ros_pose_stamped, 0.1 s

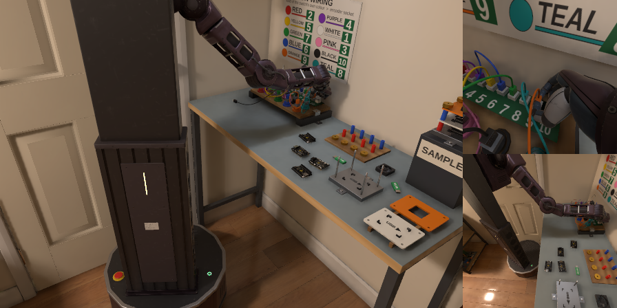R 324 -642 865, 45 27 -85, 52 -85 1, 3, tips 16 27 91, 15 49 91, 5 37 53, -8 36 46, -18 35 43. Base. Camera -1058 -228 1446, 85 -4 -53, -4 -100 1
pose: {position: {x: 0.3239, y: -0.6424, z: 0.8648}, orientation: {x: -0.926, y: -0.262, z: -0.264, w: 0.070}}
gripper: {position: 0.0030}
thumb: {thumb_x: 0.0159, thumb_y: 0.0275, thumb_z: 0.0906}
index: {index_x: 0.0155, index_y: 0.0487, index_z: 0.0909}
middle: {middle_x: 0.0052, middle_y: 0.0374, middle_z: 0.0527}
ring: {ring_x: -0.0083, ring_y: 0.0365, ring_z: 0.0465}
little: {little_x: -0.0182, little_y: 0.0350, little_z: 0.0428}
base: {forward: 0.0000, left: 0.0000, turn_left: 0.000}

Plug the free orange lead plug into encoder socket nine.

pose: {position: {x: 0.3240, y: -0.6405, z: 0.8608}, orientation: {x: -0.926, y: -0.261, z: -0.263, w: 0.072}}
gripper: {position: 0.0000}
thumb: {thumb_x: 0.0178, thumb_y: 0.0517, thumb_z: 0.0750}
index: {index_x: 0.0210, index_y: 0.0271, index_z: 0.0728}
middle: {middle_x: 0.0052, middle_y: 0.0375, middle_z: 0.0526}
ring: {ring_x: -0.0083, ring_y: 0.0366, ring_z: 0.0461}
little: {little_x: -0.0177, little_y: 0.0343, little_z: 0.0429}
base: {forward: 0.0001, left: 0.0000, turn_left: 0.000}
